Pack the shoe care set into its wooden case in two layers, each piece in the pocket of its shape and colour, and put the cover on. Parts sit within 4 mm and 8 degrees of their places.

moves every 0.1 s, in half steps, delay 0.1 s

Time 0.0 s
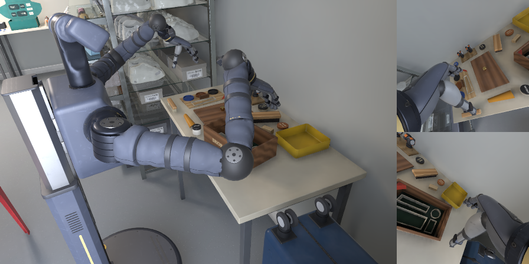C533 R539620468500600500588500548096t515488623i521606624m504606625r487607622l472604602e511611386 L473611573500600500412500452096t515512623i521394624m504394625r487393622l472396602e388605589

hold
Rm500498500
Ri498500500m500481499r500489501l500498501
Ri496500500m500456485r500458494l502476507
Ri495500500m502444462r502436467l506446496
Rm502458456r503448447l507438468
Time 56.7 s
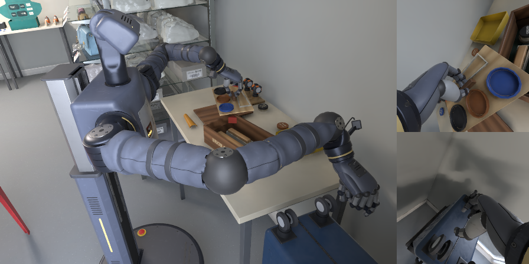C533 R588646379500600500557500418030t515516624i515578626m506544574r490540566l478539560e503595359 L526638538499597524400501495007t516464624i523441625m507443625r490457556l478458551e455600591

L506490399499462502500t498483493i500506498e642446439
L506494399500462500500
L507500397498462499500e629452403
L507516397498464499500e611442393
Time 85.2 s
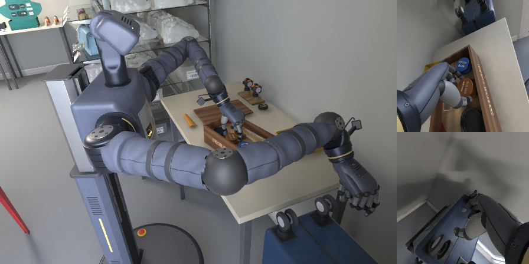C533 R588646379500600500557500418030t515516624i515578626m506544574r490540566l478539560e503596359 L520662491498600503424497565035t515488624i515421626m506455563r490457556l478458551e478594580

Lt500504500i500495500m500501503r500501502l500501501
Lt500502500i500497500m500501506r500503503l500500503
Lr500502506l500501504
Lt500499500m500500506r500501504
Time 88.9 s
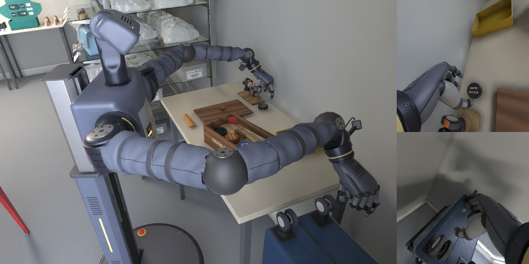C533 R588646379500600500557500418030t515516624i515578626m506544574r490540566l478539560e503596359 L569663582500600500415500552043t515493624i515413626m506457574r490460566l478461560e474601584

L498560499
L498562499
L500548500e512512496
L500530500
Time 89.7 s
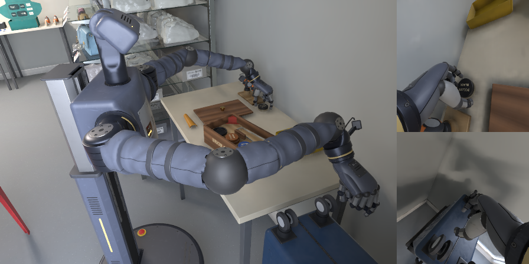C533 R588646379500600500557500418030t515516624i515578626m506544574r490540566l478539560e503595359 L569677582500600500414500551043t515493624i515413626m506457574r490460566l478461560e476606583

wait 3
Lt500495500i500504500
hold
Lt500495500i500504500
Lt500496500i500504500
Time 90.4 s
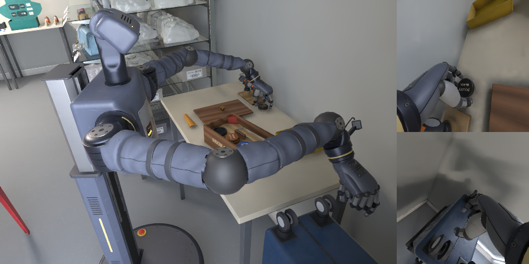C533 R588646379500600500557500418030t515516624i515578626m506544574r490540566l478539560e503595359 L569677582500600500414500551035t515488624i515418626m506457574r490460566l478461560e476606583

Lt500497500i500505500
Lt500497500i500505500
Lt500497500i500505500
Lt501500500i500502500
Lt501493499i501507499m500500499r500500499l501500499
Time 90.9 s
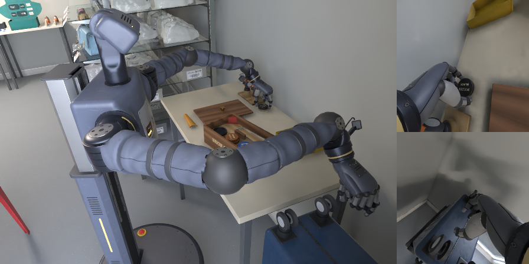C533 R588646379500600500557500418030t515516624i515578626m506544574r490540566l478539560e503595359 L569677582500600500414500551032t515486624i515421626m506457574r490460566l478461560e476606583

Lt501486498i502513498m500500497r500500497l501500497
Lt501482497i502517497
Lm500500497r500500497
L496492494t501482497i502518497m500500497r500500497l501500497
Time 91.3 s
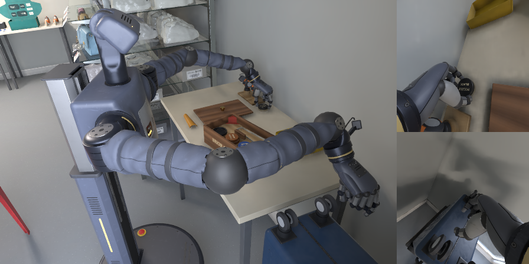C533 R588646379500600500557500418030t515516624i515578626m506544574r490540566l478539560e503595359 L569677582500600500414500551030t515485624i515423625m506457571r490460563l479461557e476606583

L488480485500502500500m500500497
L474466470500510500500m500500497r500500497
L459456451500522500500m500500497r500500497l500500498
L449452439498530499500
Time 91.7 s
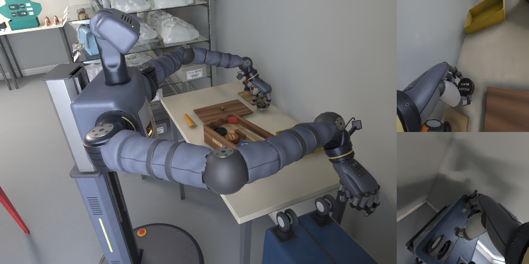C533 R588646379500600500557500418030t515516624i515578626m506544574r490540566l478539560e503595359 L564670575500600500419500558030t515485624i516423625m506457567r490460559l479461554e469603586

L441452430498536499500m500500497r500499498l500500498
L436452424498538499500
L436454424498538499500
L436456424498538499500m500499498r499499499l500499499
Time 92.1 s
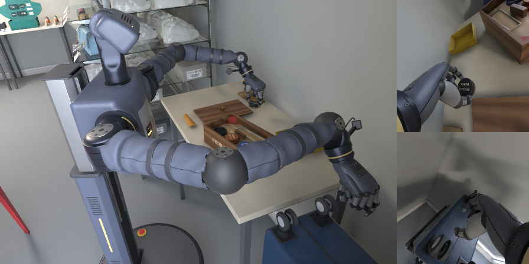C533 R588646379500600500557500418030t515516624i515578626m506544574r490540566l478539560e503595359 L551660560501600499437502578030t515485624i516423625m506457564r491459558l479461552e460602590

L435458422497538501500
L433460421497536501500
L434464419497536501500m500499500r500499499l500499499
L434466419497538501500
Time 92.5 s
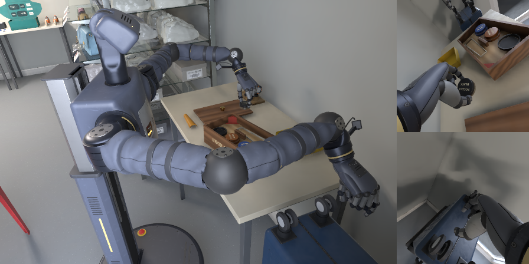C533 R588646379500600500557500418030t515516624i515578626m506544574r490540566l478539560e503595359 L537652542501600498461502592030t515485624i516423625m506456563r490458557l478459552e455602591

L434468419497538501500
Re499500502 L432474419497538501500e503490499
L432478419497538501500e509488497
L433484417497538501500e514488496
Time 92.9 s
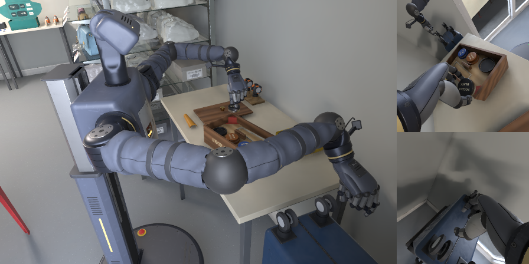C533 R588646379500600500557500418030t515516624i515578626m506544574r490540566l478539560e503595359 L522646524501600497489503599031t515485624i516423625m506455563r490458556l478459551e455600591

L431498416497538501500
L441512430497532501500
L459524451497524501500
L476524471497516501500
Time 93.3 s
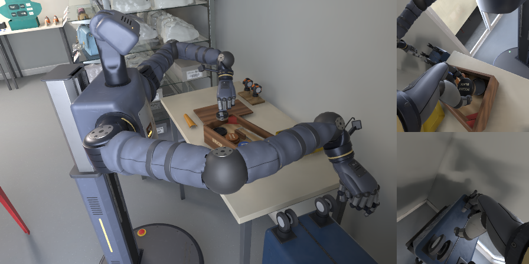C533 R588646379500600500557500418030t515516624i515578626m506544574r490540566l478539560e503595359 L510648509499600496513504599031t515485624i516423625m506455563r490458556l478459551e460599589

L489518488497510501500
L497508495
hold
hold
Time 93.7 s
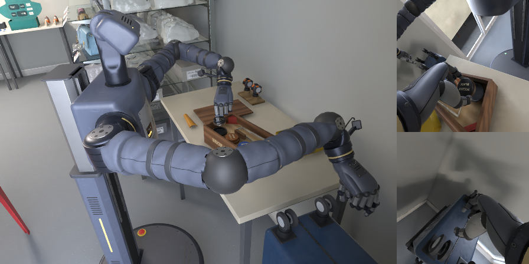C533 R588646379500600500557500418030t515516624i515578626m506544574r490540566l478539560e503595359 L508650507499600495517506598031t515485624i516423625m506455563r490458556l478459551e461599589

hold
L497520501501500496500
L497540501502500494500
L499536502
L499524502501500498500
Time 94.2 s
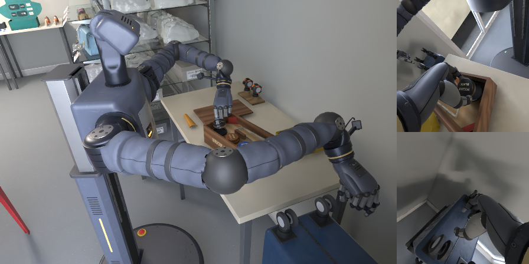C533 R588646379500600500557500418030t515516624i515578626m506544574r490540566l478539560e503595359 L508656507501600496517504598031t515485624i516423625m506455563r490458556l478459551e461601589

L500520500
L500520500
L500516500
L500510500
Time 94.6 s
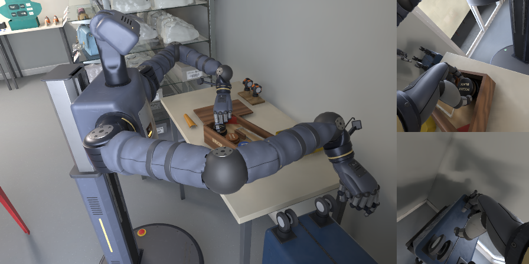C533 R588646379500600500557500418030t515516624i515578626m506544574r490540566l478539560e503595359 L508660508501600496517504598031t515485624i516423625m506455563r490458556l478459551e461601589

L500508500
L500506500
hold
hold
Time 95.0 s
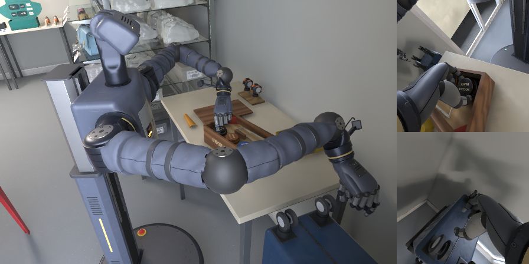C533 R588646379500600500557500418030t515516624i515578626m506544574r490540566l478539560e503595359 L508662508501600496517504598031t515485624i516423625m506455563r490458556l478459551e461602589

Lt501486498i500514498r500499500
Lt500495500i500505500r500499500
Lt500501500i500499500r500501500
Lt500502500i501498500r500501500
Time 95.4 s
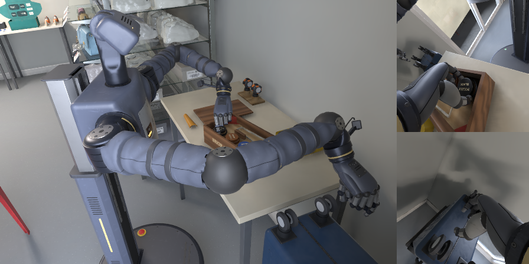C533 R588646379500600500557500418030t515516624i515578626m506544574r490540566l478539560e503595359 L508662508501600496517504598032t515485624i515422626m506455563r490457556l478459551e461602589

Lt500503500i501497500
Lt500504500i500497500
hold
Lt500502500i500498500m500501504r500502502l501502502
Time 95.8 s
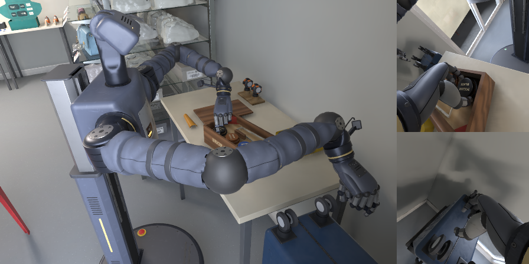C533 R588646379500600500557500418030t515516624i515578626m506544574r490540566l478539560e503595359 L508662508501600496517504598038t515489624i515418626m506455563r490458556l478459551e461602589

Lm500502507r500501506l500502505
Li500499500m500502508r500501506l500501504
Lm500500506l500500503
Lm500499504r500500502l501500502
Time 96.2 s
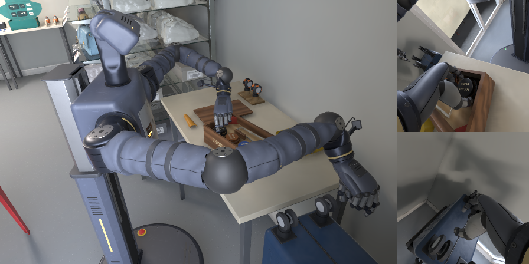C533 R588646379500600500557500418030t515516624i515578626m506544574r490540566l478539560e503595359 L508662508501600496517504598038t515490624i516417626m506457571r490460562l478461555e461602589

Lm500499503r500500502
L500498500m500500502r500500502l500500502
L500484500r500500502l500500502
L499466504r500500502
